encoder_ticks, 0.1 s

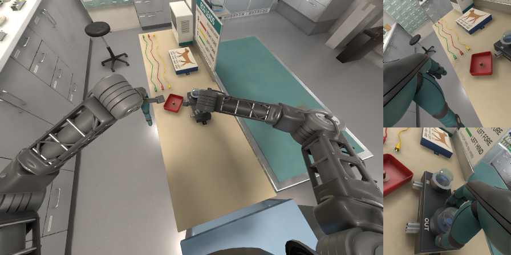R joints 69 42 -79 103 37 -86 86, 595 -188 61, 1 1 -100, 90 -43 1, 51, tips 14 14 124, 24 79 125, 6 80 125, -10 43 56. L joints 75 30 -65 109 47 -98 66, 548 62 213, 0 0 -100, -100 0 0, 96, tips 15 12 123, 21 -106 124, 4 -106 125, -13 -107 122. Torso joints 338. Camera 221 -18 622, 44 -13 -89, -29 -96 0
2834,2527,1149,3215,2470,1067,3026,51,14,14,124,24,79,125,6,80,125,-10,43,56,2905,2394,1308,3292,2587,938,2798,96,15,12,123,21,-106,124,4,-106,125,-13,-107,122,338

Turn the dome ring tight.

2834,2526,1150,3215,2470,1061,3031,40,14,13,124,24,80,125,6,81,125,-11,43,56,2905,2394,1308,3292,2587,938,2798,96,15,12,123,21,-106,124,4,-106,125,-13,-107,122,338
